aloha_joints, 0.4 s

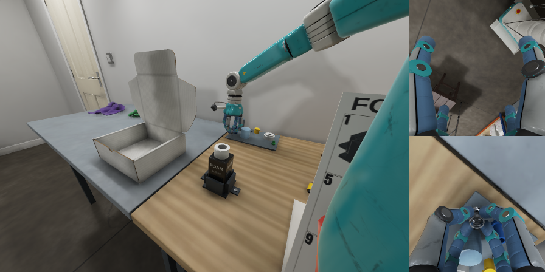R joints 65 78 -93 69 -72 59 -96, 461 -574 43, 1 1 -100, 10 -99 -1, 15, tips 0 -14 123, 14 0 123, 0 15 123, -15 0 123. L joints 76 79 -36 115 -67 115 -29, 358 327 378, 0 0 -100, 0 -100 0, 126, tips 0 73 123, 73 0 123, 0 -73 123, -73 0 123. Torso joints 468. Base. Head -46 26. Camera 141 -66 293, 63 -65 -43, -72 -70 0
[1.329, 1.380, -0.634, 2.011, -1.164, 2.004, -0.515, 1.00, 0.000, 0.073, 0.123, 0.073, 0.000, 0.123, 0.000, -0.073, 0.123, -0.073, 0.000, 0.123, 1.134, 1.353, -1.630, 1.196, -1.265, 1.028, -1.680, 0.12, 0.000, -0.014, 0.123, 0.014, 0.000, 0.123, 0.000, 0.015, 0.123, -0.015, 0.000, 0.123, 0.468, 0.000, 0.000, 0.000, -0.798, 0.447]

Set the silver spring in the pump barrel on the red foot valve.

[1.329, 1.381, -0.634, 2.011, -1.164, 2.004, -0.515, 1.00, 0.000, 0.073, 0.123, 0.073, 0.000, 0.123, 0.000, -0.073, 0.123, -0.073, 0.000, 0.123, 1.234, 1.532, -1.625, 1.532, -1.353, 1.087, -1.479, 0.00, 0.000, -0.007, 0.120, 0.004, 0.000, 0.118, 0.000, 0.004, 0.118, -0.006, 0.000, 0.119, 0.468, 0.000, 0.000, 0.000, -0.797, 0.448]
